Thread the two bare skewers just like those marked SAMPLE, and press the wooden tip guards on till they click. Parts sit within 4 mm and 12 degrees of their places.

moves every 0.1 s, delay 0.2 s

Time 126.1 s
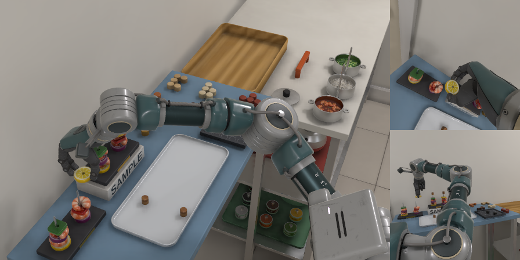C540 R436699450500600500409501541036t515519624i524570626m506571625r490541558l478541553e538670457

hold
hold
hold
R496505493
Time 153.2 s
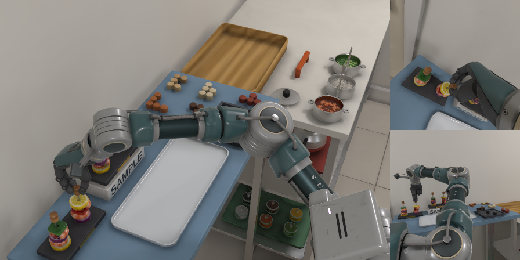C540 R433708446500600500409500541012t514533624i524559625m506561625r490542557l478542552e536672456

R501486498i500504500m500501500r500500502l501499502
R500486498r500500504l501498503
R500490499t501499500m500500501r500499503l500499502
R500495499i500501500r500500502l501498503
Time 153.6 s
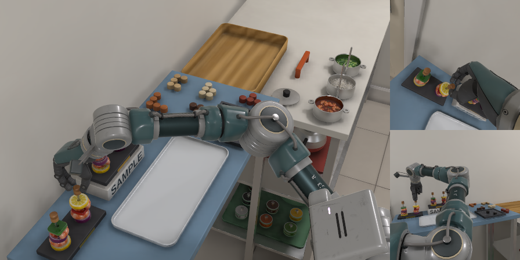C540 R433704446500600500409500541018t514530624i524563625m506564625r490542559l478541553e536671455

Rm500501500r500500502l501498503
Rt500499500r500500502
Rr500500502l500500502
Rr500500502
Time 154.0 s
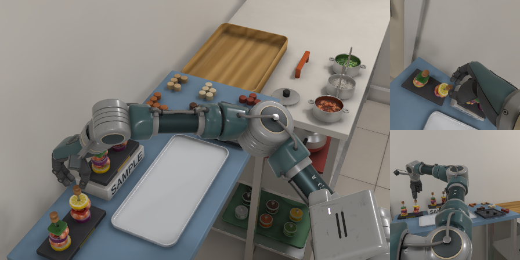C540 R433702446500600500409500541020t515530624i524564625m506565625r490541562l479538557e536670455

Rr500500502l500500501
Rt500502500i500499500m500498500r500499502l500501502
R499499500t500504500i500496500m500496500r500499502
R498499501t500504500m500496500
Rt500504500i500496500m500496500
Rt500504500i500496500m500496500
